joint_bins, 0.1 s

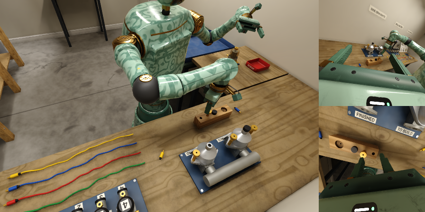R joints 104 29 -90 102 -120 111 27, 468 -100 148, -1 1 -100, 16 -99 -1, 45. L joints -1 49 50 130 -83 77 -39, 379 326 333, 63 -78 -7, -76 -63 16, 110. Torso joints 316. Base. Camera 656 -627 701, -47 49 -74, 70 71 3

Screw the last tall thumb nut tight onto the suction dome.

127 123 127 128 128 126 123 104 128 128 128 128 128 128 128 255 128 128 128 128
